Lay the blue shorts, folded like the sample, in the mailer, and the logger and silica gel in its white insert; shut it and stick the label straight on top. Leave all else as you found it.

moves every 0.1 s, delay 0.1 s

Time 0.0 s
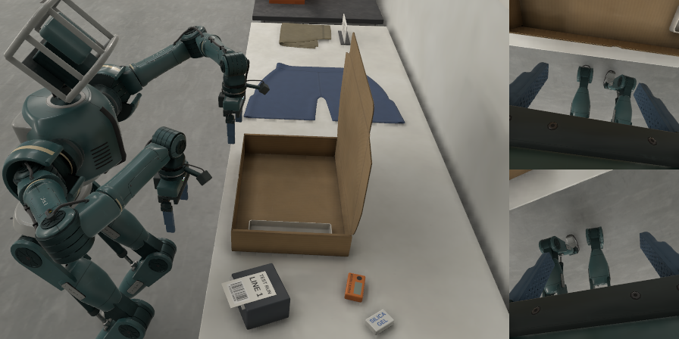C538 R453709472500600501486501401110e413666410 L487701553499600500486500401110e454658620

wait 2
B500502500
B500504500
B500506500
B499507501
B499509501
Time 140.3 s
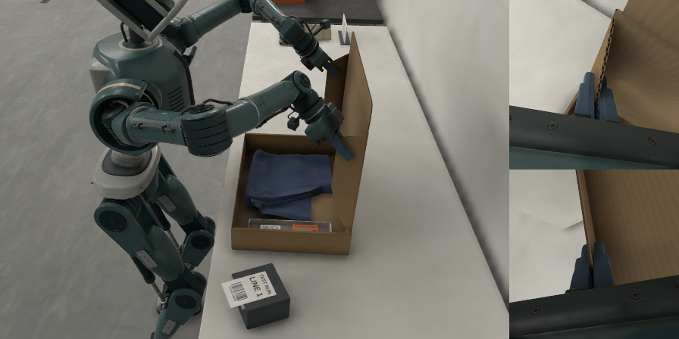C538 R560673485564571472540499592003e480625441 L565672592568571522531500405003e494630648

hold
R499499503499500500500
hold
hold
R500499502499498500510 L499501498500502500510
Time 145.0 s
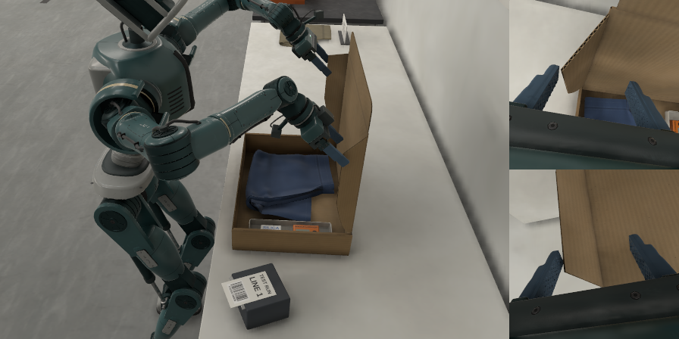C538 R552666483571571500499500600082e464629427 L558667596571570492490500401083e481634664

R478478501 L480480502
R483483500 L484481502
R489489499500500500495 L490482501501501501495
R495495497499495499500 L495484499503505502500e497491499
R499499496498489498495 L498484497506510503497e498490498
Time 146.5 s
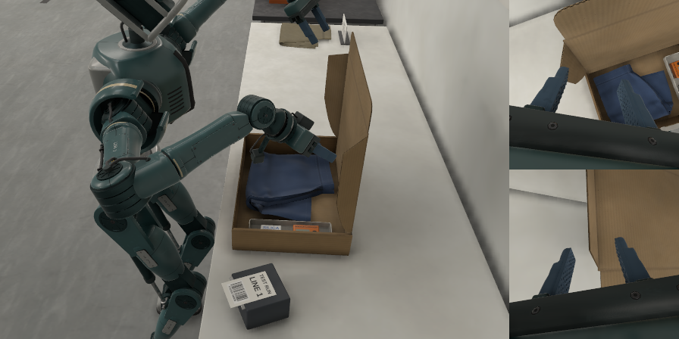C538 R541659471571563530452513587052e442642416 L550639587554582484446520418064e482621657

R497506487497487497500 L502488488507511503500
R498506489497487497495 L502490488507511503497e507488483
R498507491497487497500 L503491488507512503500
R498507493497487497495 L503493489507512504500
R498507496497487497500 L503496490506511504500
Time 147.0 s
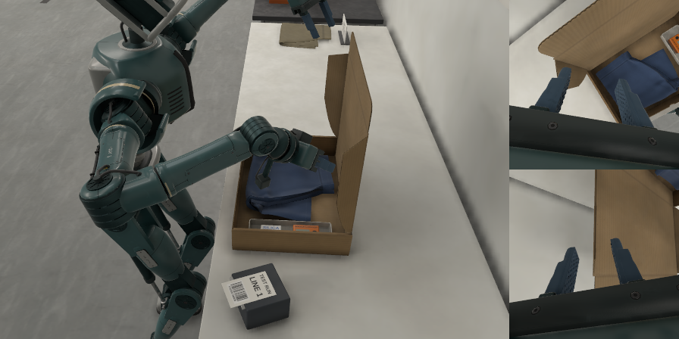C538 R540663465566561544433521571038e436646414 L551633580546588484428526436058e487615647

R498507498497487497495 L503498491506511503500
R500508499498487497500 L504500492506511503500
R502508500498488498495 L506500492506510503497
R505509501497489498500 L508500491506510502500
R508510501497489497495e513494503 L509500491506510502500
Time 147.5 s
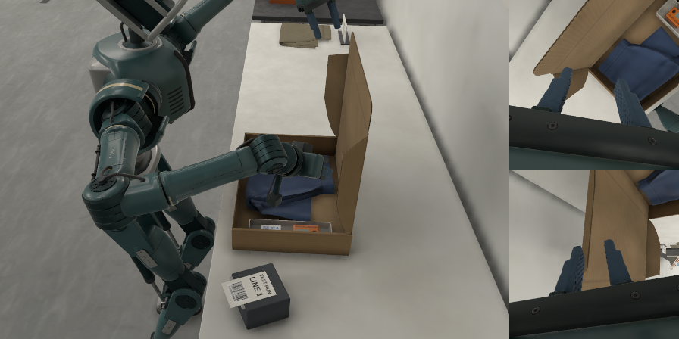C538 R540667464557560556420527553027e437647414 L553632575537592486415527456055e491613639

R510511501498489497500 L510501491506509503500
R512510500498489497495 L511501491506509503500
R513512499498489498500 L512501492506510503500
R514512499498489498495 L513500492506510502500
R514511500497488497500 L512500492506510502500
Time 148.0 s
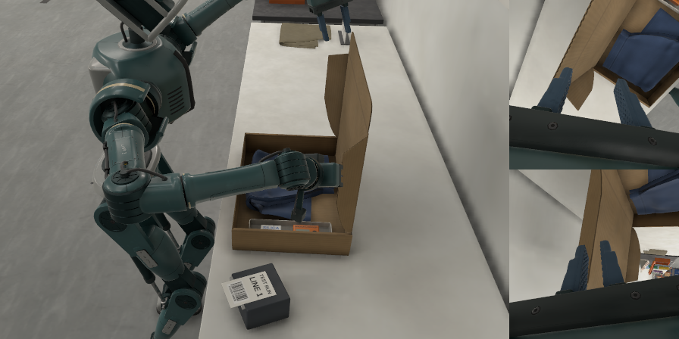C538 R546673464547560565412533534013e445645416 L559633571529595491406526476055e496612627

R514510500497488497497 L511501492506510503500
R513510500498489497500 L511501494506510503500
R511509500498489498497 L510501495506510503500
R509507500498489498500 L508500496505510502500
R507506500498490497500 L506500497505509502500
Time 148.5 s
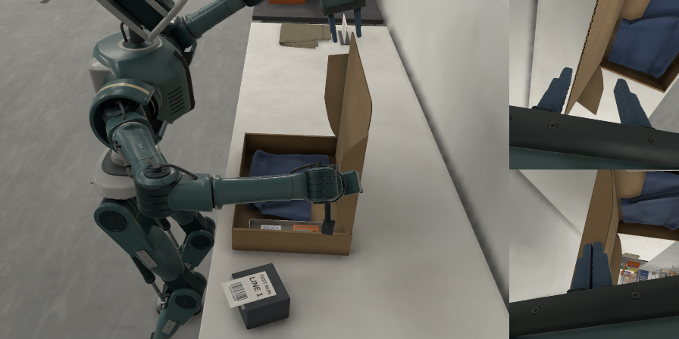C538 R553678464535561571409539512000e458645420 L565633567522597496403522498055e499612612

R504504500498494498500 L504500498504505501500
hold
L499499500500500500500
hold
L501501500500500500497
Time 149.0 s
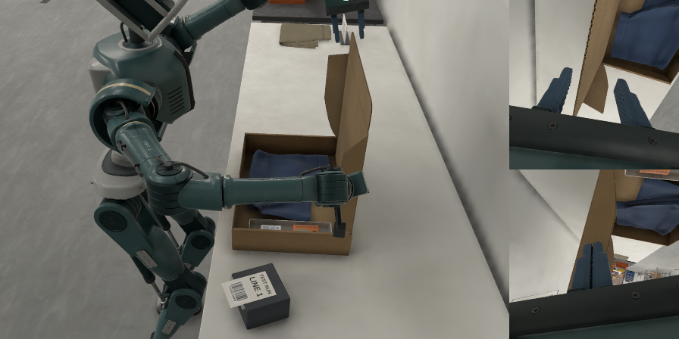C538 R555679464531561573409542504000e463646423 L566633566521598499402521505055e500612606

L504504500500500501497
L506508499500500502497
L508510499500500502500
L508512500500500502496
L506513500
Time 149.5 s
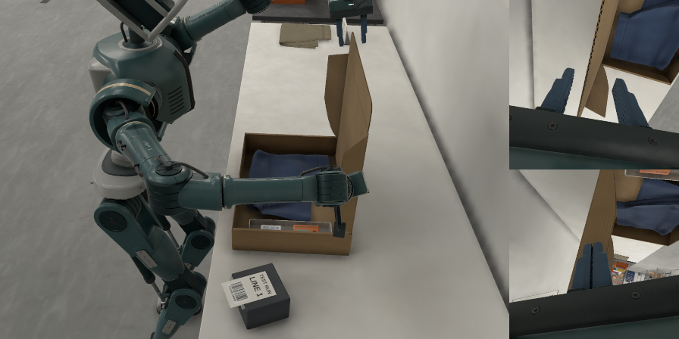C538 R555679464531561573409541504000e463646423 L569636566518598499402518505046e501614602

L504514500500500501497
L503515500500500501500
L503516500500500501496
L502516500500500501500e503504505
L502514500500500501496e502502504
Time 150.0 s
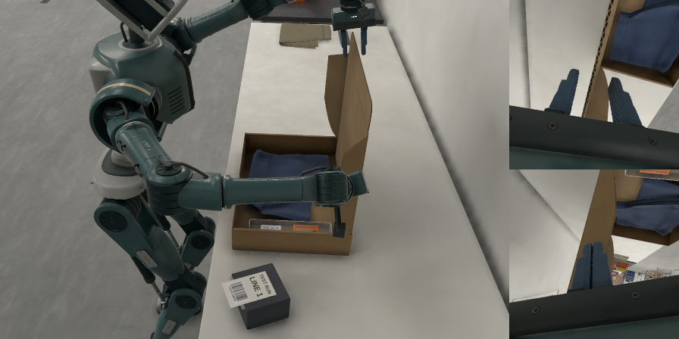C538 R555679464531561573409541504000e463646423 L571645566516599499401516505039e503618603

L501510500500500501500
L500507500500500501495
L499504500500500501500
L498501500500500501495
L498500500
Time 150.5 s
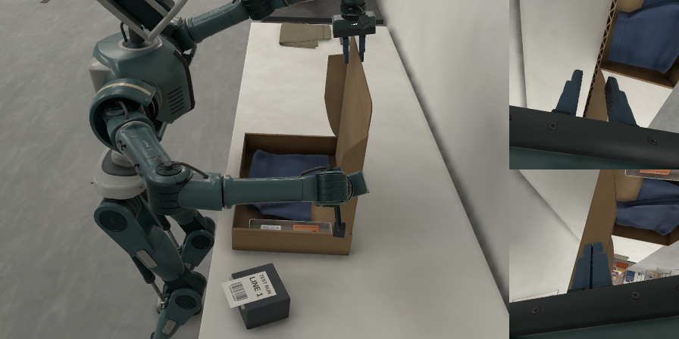C538 R555679464531561573409541504000e463646423 L571649566514599499401514505026e504620605

hold
hold
L500500500500500500492
hold
L500500500500500500493
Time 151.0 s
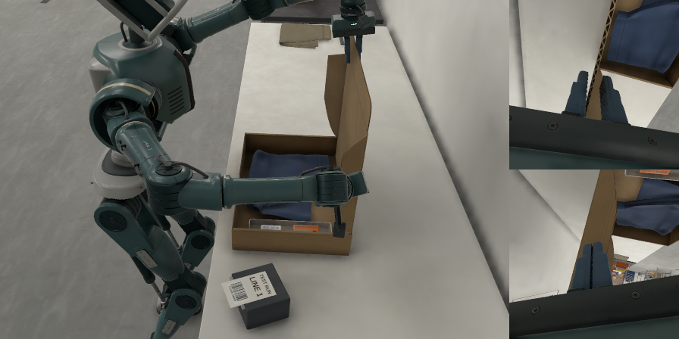C538 R555679464531561573409541504000e463646423 L571649566514599499401514505017e504620605

hold
L500500500500500500496
hold
L500500500500500499497
hold
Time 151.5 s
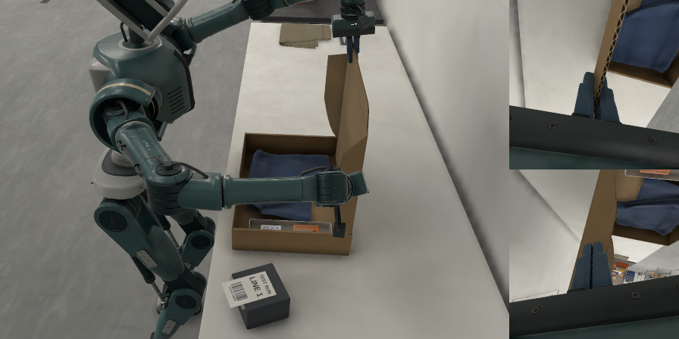C538 R555679464531561573409541504000e463646423 L571649566513599499401513505003e504620605

hold
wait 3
L502500500
hold
hold
hold
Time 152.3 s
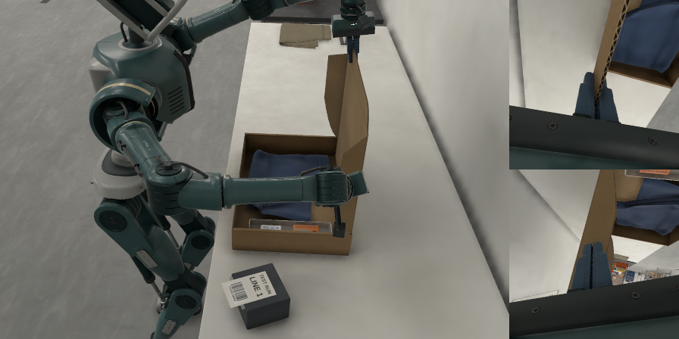C538 R555679464531561573409541504000e463646423 L571649566513599499401513505003e504620605

L501500500500500497500
L500500500500500495500
L500500500500500493500
L500500500500500492500
L499500500500500491500
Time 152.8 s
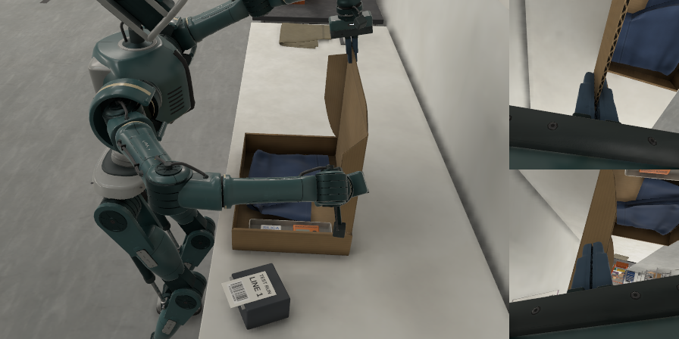C538 R555679464531561573409542504000e463646423 L571649566519598499402519505003e504619609

L499500500500500490500
L499500500499500488500
L499501501499500487500
L499501501500500486500
L499501501500500486500
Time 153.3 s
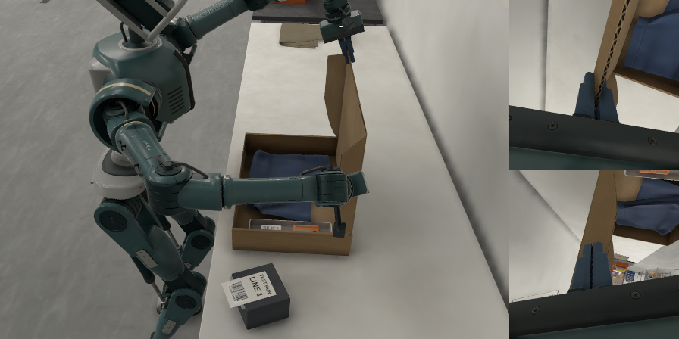C538 R555679464531561573409541504000e463646423 L569649566536593498407536505003e502619621

L499501501500499485500
L499502501499499485500e492497520
L499502501500500484500
L499502501500500484500
L499503501499499483500
